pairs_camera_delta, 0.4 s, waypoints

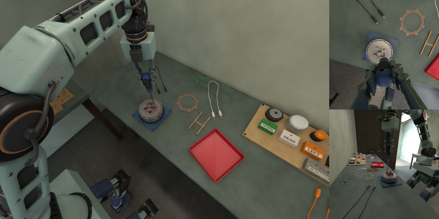R -68 -116 589, 7 56 83, 99 8 -14, 31. Base. Camera 689, -9 -53 -84

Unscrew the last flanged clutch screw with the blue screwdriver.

position x=+0 y=-2 z=-1 rotation rx=+4.7 ry=+30.0 rz=+46.2 grip=-30 | base forward=+0 left=+0 turn_left=+0.0
